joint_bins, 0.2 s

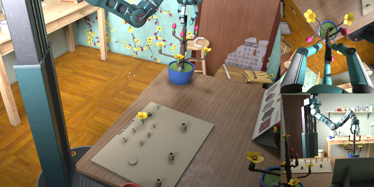R joints -27 49 87 -19 -98 -160, 589 216 337, 2 1 -100, -100 5 -2, 30, tips 0 -26 156, 20 11 155, -17 10 155. Torso joints 725. Base. Camera 248 -1156 824, 7 83 -55, 100 -8 0

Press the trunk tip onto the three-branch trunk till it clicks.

128 128 130 128 127 128 247 128 110 125 148 139 125 105 141 125 128 128 128 128
